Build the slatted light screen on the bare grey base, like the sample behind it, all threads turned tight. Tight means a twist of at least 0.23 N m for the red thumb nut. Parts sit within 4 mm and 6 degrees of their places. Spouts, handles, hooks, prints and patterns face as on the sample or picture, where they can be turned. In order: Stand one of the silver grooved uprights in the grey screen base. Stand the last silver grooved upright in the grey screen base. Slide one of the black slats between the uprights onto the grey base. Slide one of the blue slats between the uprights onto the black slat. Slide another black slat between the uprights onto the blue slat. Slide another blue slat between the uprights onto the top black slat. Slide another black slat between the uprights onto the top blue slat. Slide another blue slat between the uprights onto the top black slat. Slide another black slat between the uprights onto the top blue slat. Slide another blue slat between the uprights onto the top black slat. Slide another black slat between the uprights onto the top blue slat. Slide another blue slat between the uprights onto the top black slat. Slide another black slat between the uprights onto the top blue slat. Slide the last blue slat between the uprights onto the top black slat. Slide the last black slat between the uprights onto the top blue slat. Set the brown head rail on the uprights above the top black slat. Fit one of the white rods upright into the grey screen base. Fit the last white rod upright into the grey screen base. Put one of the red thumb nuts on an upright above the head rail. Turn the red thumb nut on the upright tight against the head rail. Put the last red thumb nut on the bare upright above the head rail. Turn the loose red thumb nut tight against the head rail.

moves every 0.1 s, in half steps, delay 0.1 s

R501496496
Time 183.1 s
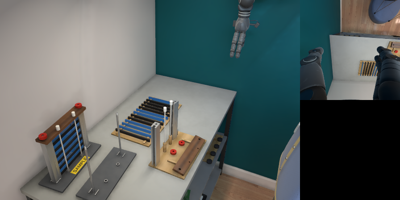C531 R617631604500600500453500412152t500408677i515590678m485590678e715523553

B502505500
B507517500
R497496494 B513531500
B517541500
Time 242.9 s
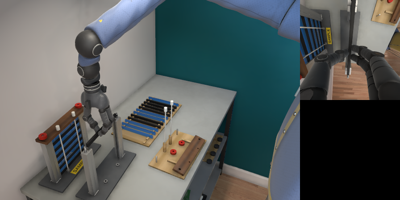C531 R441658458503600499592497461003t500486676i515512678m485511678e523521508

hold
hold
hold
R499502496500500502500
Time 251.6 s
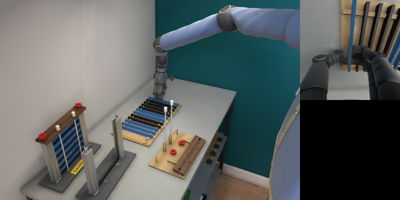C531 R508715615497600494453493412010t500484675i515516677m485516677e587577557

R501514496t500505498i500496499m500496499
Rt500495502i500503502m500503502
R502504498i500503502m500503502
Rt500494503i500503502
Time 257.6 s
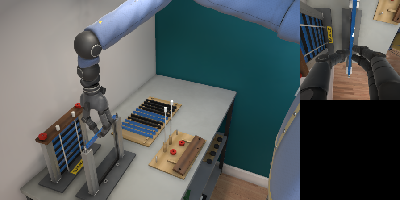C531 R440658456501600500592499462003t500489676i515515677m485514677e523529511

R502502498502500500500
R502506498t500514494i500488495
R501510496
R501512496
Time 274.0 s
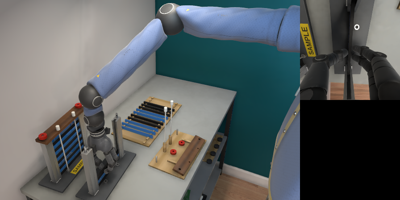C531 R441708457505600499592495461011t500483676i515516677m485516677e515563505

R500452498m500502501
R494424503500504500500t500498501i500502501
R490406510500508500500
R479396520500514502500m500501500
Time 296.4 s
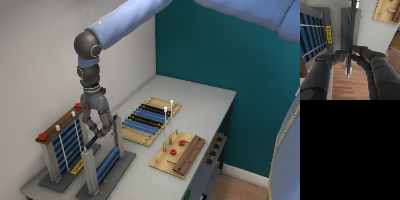C531 R440659457502600498592498462003t500487676i515513677m485513677e523530512

R501508496
R502514498
R502524498
R502546498
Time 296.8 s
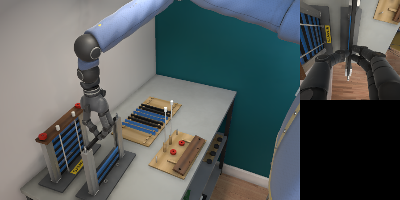C531 R440662457502600498593497462003t500487676i515513677m485513677e523532512

R502566498
R502582498e482556489
R501590496500500500500e481560487
R501592496e484562489
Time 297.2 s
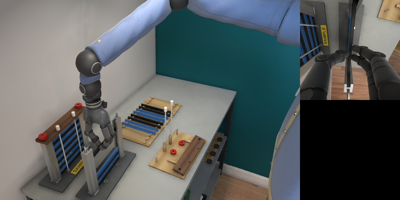C531 R440678457503600498593496462003t500487676i515513677m485513677e520541511

R502588498
R502570498
R502552498
R502532498
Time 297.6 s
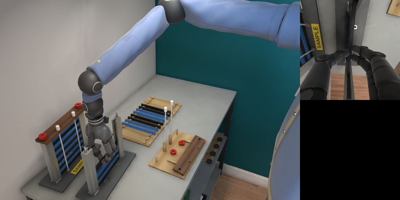C531 R440695457503600498593496462003t500487676i515513677m485513677e517553509

R502522498
hold
hold
hold
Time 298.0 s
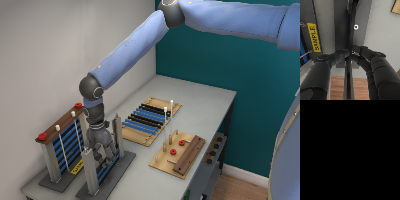C531 R440700457503600498593497462003t500487676i515513677m485513677e517557508

R502498498t500511495i500492497m500490497
Rt500504498i500497499m500497499
Rt500499500i500501500m500501500
Rt500498500i500502500m500502500
Rt500497500i500503500m500503500
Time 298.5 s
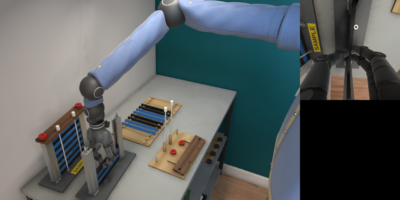C531 R440700457503600498593497462006t500486676i515514677m485514678e517557508

Rt500497500i500503500m500503500
Rm500503500
Rt500497500
R499494496i500501501m500502500
R500474498t500498500i500501501
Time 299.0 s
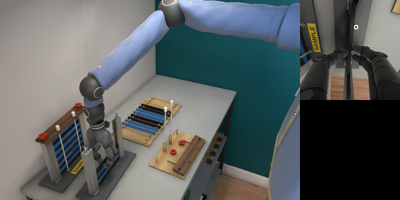C531 R440700457503600498593497462012t500482676i515517677m485517678e517557508

R500450500500502500500
R496422511500508500500
R490408522502516500500e512450512
R478402545502530502500e517446515
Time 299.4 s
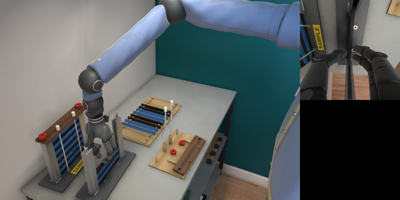C531 R440693457502600498592497461016t500480676i515519678m485519678e519551510

R472408567502542502500e523462522
R476424586502550502500e530474531
R484438599504554501500
R495454609504558501500
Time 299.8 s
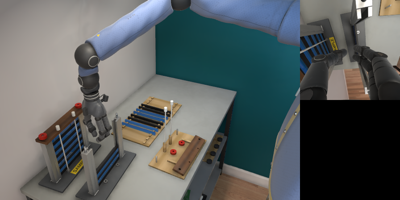C531 R435672472500600499577499436016t500480676i515519678m485519678e524541516

R506468613504560501500
R521494610504558501500
R537516605502558502500
R551544594502554500500e548540548
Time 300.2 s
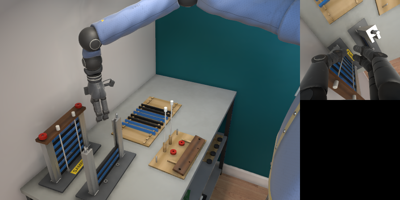C531 R435665496499600501543501410016t500480676i515519678m485519678e533541525

R557558585502550500500e547544544
R561566574502546500500e549550543
R563568571502544500500e548554540
R563568573502544500500e550554539
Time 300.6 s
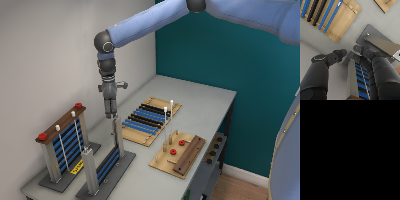C531 R445676513500600502510502400016t500480676i515519678m485519678e545550536

R563570573502544500500e547554534
R563568573502544500500
R559564572502542502500
R552568559502536500500
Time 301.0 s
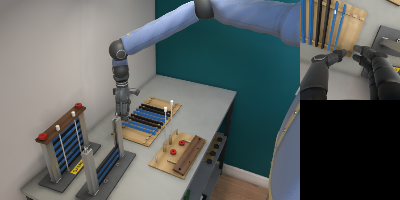C531 R459691530501600502477503403016t500480676i515519678m485519678e556560544

R539562541500526500500
R523554522500516500500
R512544510e499528496
R502524500502502502500
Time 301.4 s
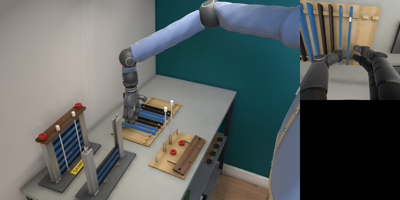C531 R468705542502600502454503411016t500480676i515519678m485519678e563569547

R500504498
hold
hold
R502508498
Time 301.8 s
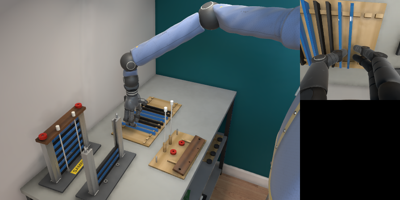C531 R469710543501600503453503412016t500480676i515519678m485519678e563571547

R502522498t500504499i500497499m500497499
R502524498t500502500i500498500m500498500
R500520498t500505499i500496499m500496499
R502516498t500499501i500500501m500500501
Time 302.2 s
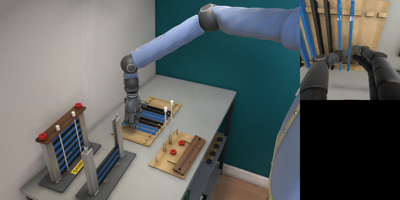C531 R469714543501600503453503412012t500482676i515517678m485517677e562573546

R502514498t500499501
Rt500498501
R501500496
Rt500498501
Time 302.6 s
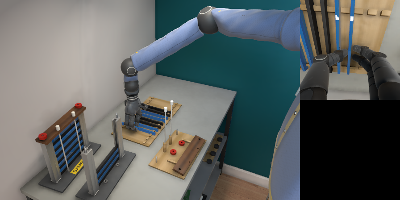C531 R469718543501600503453503412012t500483676i515517678m485517678e561575546

hold
Rt500503501i500495500m500495500
Rt500505500i500494500m500494500
Rt500501500i500494500m500494500
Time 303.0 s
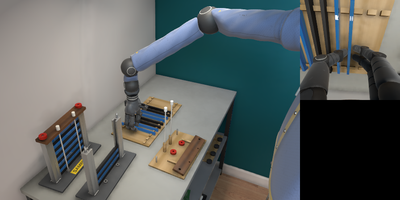C531 R469718543501600503453503412011t500483677i515516679m485516678e561575546

Rt500499499i500494499m500494499
Rt500506498i500496499m500497499
Rt500514495i500493497m500494497
Rt500520492i500489495m500490495
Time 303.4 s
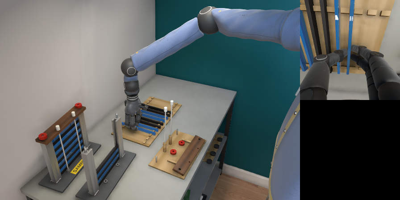C531 R469718543501600503453503412006t500483677i515511679m485511679e561575546

Rt500519492i500487494m500487494
Rt500518492i500486493m500486494
hold
hold
R500482498
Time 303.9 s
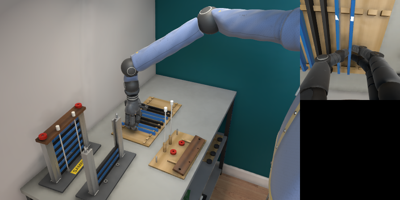C531 R469718543501600503453503412003t500486677i515512678m485512678e561575546

R499464496
R498436492500496500500
R495414485500490500500e501452506
R485402462500470500500e485438499
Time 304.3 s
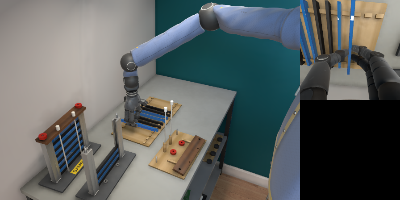C531 R469709542501600503455503411003t500486677i515512678m485512678e563572547

R474400438500450498500
R469402423498440498500
R466406421498438498500
R466406421500436498500
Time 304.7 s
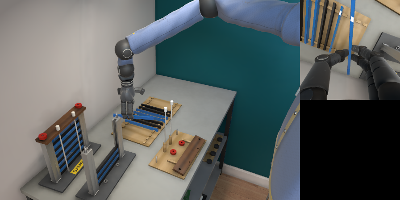C531 R464691531500600503484503401003t500486677i515512678m485512678e560557546

R466404419500436498500e457434470
R466404421498438498500e459430467
R466404419498438498500e461438467
R467408413498438498500e458444463
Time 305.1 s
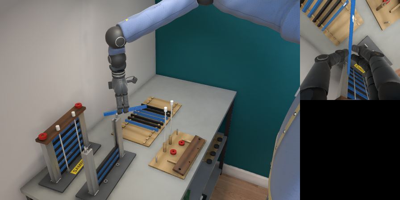C531 R457671515499600502530502405003t500486677i515512678m485512678e553543541

R468418408500440498500e455446458
R468430400500446498500e450454453
R469442392498450498500e447464449
R471454383498456498500e445470446
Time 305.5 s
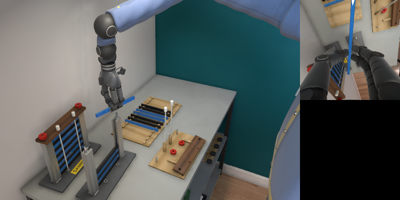C531 R450654496499600501568502427003t500486677i515512678m485512678e544530532

R475466381498462498500
R477474380500466498500
R478484386500470498500
R482496408497478496500
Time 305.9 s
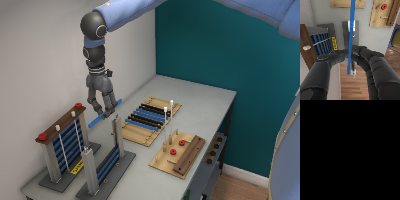C531 R443646468501600501588500453003t500486677i515512678m485512678e533524520

R488512439497486496500
R496532470e476520480
R500546490500498500500
R502548498
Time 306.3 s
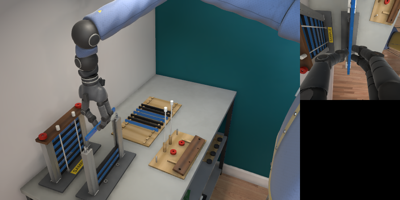C531 R441651457503600500592497461003t500486677i515512678m485512678e525525512

R502542498
R502522498
hold
R501498496
